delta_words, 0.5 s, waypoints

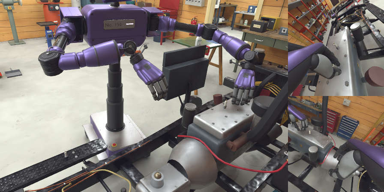R 122 657 1291, 24 95 19, 69 -3 -72, 66, tips 26 36 218, 37 128 220, 7 128 219, -22 129 212, -48 132 191. L 728 785 1447, 0 100 0, 44 0 90, 15, tips 26 -60 218, 37 -100 220, 7 -103 219, -22 -104 213, -48 -107 191. Camera 1677, 2 47 88, 100 -5 0

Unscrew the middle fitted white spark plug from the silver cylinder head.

R right 0 open 1t500499500i500499500m500500500l500500500 L down 2 ccw 14 close 15t503467489i499518494m500509497r500510500l500510500
